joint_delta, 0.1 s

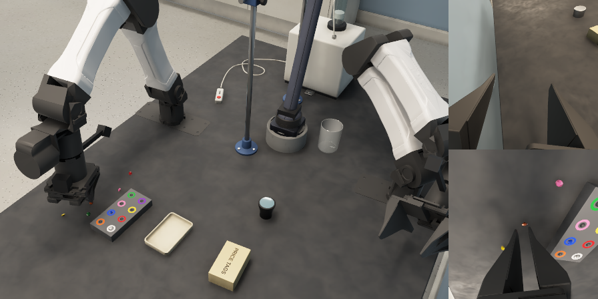R joints 3 20 102 50 88 -17, 402 -289 24, 13 5 -99, -33 94 0, 15. L joints -52 -59 173 23 34 118, 282 318 111, 89 -21 -41, -36 -87 -33, 75. Camera 846 270 732, -67 -35 -66, -47 88 1

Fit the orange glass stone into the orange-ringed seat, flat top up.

R500501500497496500500
